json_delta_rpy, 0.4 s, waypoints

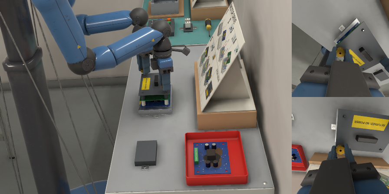R 400 36 118, 0 0 -100, -33 94 0, 27. L 304 183 118, 0 0 -100, 60 -80 0, 27. Base. Camera 568 -1592 987, -13 86 -49, 99 10 -9

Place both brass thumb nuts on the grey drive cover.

{"right": {"position": {"x": 0.5, "y": 0.3, "z": -3.5}, "rotation": {"roll": 0.0, "pitch": 0.0, "yaw": -0.3}, "grip": 0.00}, "left": {"position": {"x": -0.3, "y": -0.3, "z": -3.2}, "rotation": {"roll": 0.0, "pitch": -0.1, "yaw": -0.2}, "grip": 0.00}}
